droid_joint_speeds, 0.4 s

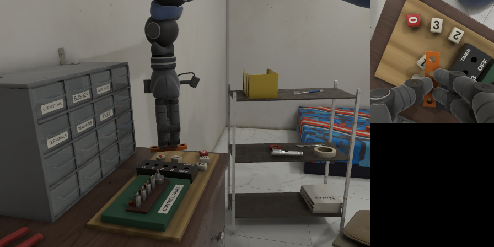R joints 116 30 -118 107 -71 18 55, 747 -133 86, 0 0 -100, -32 95 0, 0, tips 0 -11 176, 15 11 178, -15 11 178. Torso joints 556. Base. Camera 555 579 343, 19 -94 -28, -98 -19 -4

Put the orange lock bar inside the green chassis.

[0.04, -0.36, 0.02, -0.10, 0.11, 0.11, -1.01, 1.00, 0.000, 0.000, 0.000, 0.000, 0.000, 0.000, 0.000, 0.000, 0.000, 0.002, 0.000, 0.000, 0.000]
